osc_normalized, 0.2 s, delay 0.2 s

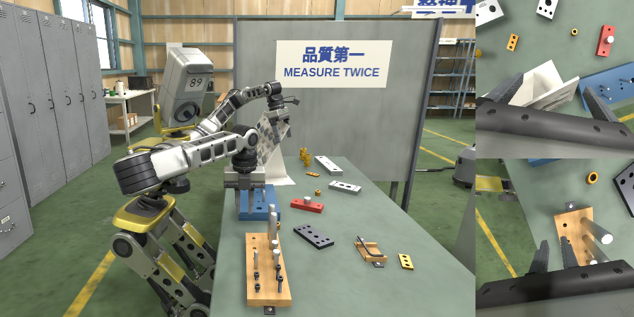R 353 -256 116, 0 0 -100, 98 22 0, 22. L 415 253 210, 28 -9 -95, -30 -95 1, 110. Base. Camera 514 -1013 509, -22 93 -30, 97 23 0

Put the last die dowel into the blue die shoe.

[0.098, -0.219, -0.029, 0.000, 0.000, 0.000, 0.59, 0.000, 0.000, 0.000, 0.000, 0.000, 0.000, -1.00, 0.000, 0.000, 0.000]
